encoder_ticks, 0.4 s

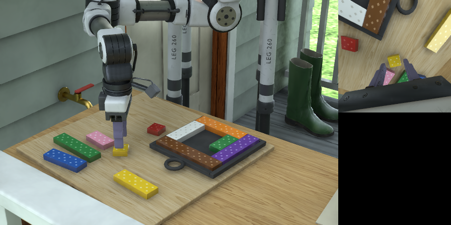R joints 69 96 -87 93 -84 92 -70, 745 -201 56, 1 0 -100, 100 8 1, 48. Torso joints 518. Camera 1885 86 720, -88 -13 -46, -14 99 -1
2829,3140,1059,3110,1089,3099,1255,48,518

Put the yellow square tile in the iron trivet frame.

2832,3122,1039,3118,1070,3080,1258,48,518
